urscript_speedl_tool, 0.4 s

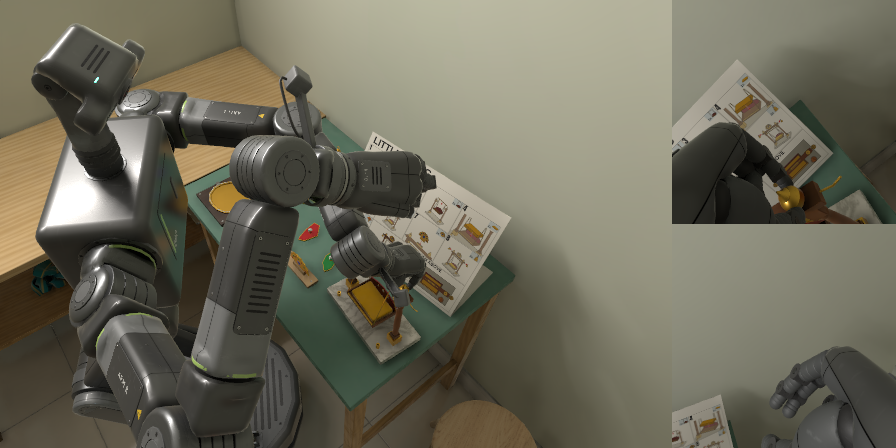R 81 477 462, 22 82 54, 98 -20 -9, 22, tips 15 28 125, 24 65 126, 7 65 125, -10 40 66, -22 39 60. L 139 861 535, 3 100 2, -84 4 -54, 7, tips 16 -31 124, 16 -62 125, 6 -45 63, -10 -43 56, -22 -42 51. Base. Camera 1110, 0 77 63, 100 0 0

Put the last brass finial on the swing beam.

speedl(in_tool([0.000, 0.000, 0.000, 0.00, 0.00, 0.00]), a=5) # right
rq_move(197) # right
set_thumb([0.000, 0.000, 0.000]) # right
set_index([0.000, 0.000, 0.000]) # right
set_middle([0.000, 0.000, 0.000]) # right
set_ring([0.000, 0.000, 0.000]) # right
set_little([0.000, 0.000, 0.000]) # right
speedl(in_tool([0.000, 0.000, 0.000, 0.00, 0.00, 0.00]), a=5) # left
rq_move(218) # left
set_thumb([0.001, 0.023, 0.004]) # left
set_index([-0.003, -0.023, 0.004]) # left
set_middle([0.000, 0.000, 0.008]) # left
set_ring([0.000, 0.001, 0.007]) # left
set_little([0.001, 0.002, 0.008]) # left
set_base([0.000, 0.000, 0.000])
